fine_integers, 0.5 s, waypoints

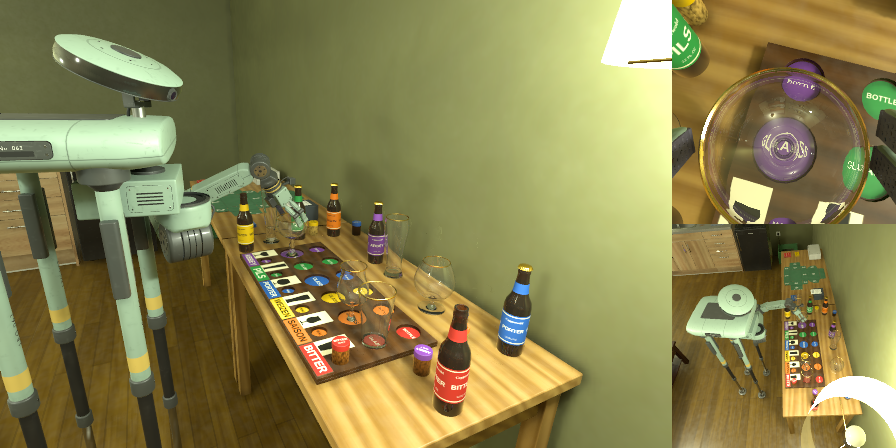R 570 348 151, 48 21 -85, 40 -92 0, 120. Base. Camera 310 -991 602, 29 90 -33, 95 -30 2
57048,34832,15131,-28578,-5942,-8037,11998,0,0,0

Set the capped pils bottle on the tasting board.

56882,35304,17782,-28317,-6285,-8334,11200,-1,0,0
